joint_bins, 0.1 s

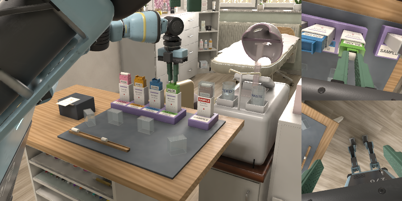R joints 154 -2 -83 55 -57 115 -112, 431 31 505, 0 0 -100, 0 -100 0, 110. L joints -52 125 63 41 107 -87 29, 553 622 179, 1 0 -100, 72 -70 1, 13. Torso joints 436. Base. Camera 288 -479 534, 14 92 -37, 99 -17 -4

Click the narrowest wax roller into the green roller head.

128 128 128 128 128 128 128 255 128 128 128 128 128 128 128 0 128 128 128 128
